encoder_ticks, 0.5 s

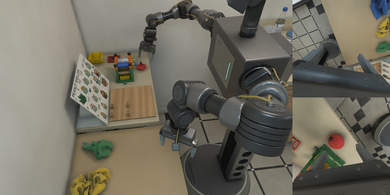R joints 48 78 -62 88 -64 -6 33, 445 -602 89, 22 5 -97, -87 46 -17, 90. L joints 136 49 -130 132 -69 19 -136, 400 340 313, 1 0 -100, 84 -54 1, 110. Torso joints 846. Base. Camera 526 805 1059, -3 -71 -70, -99 10 -6
2598,2939,1341,3046,1324,1982,2418,90,3601,2608,568,3552,1263,2267,496,110,846,0,0,2048

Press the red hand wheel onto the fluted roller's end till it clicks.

2786,2764,1201,2754,1158,1976,2538,90,3603,2606,569,3552,1263,2270,497,110,845,0,0,2048
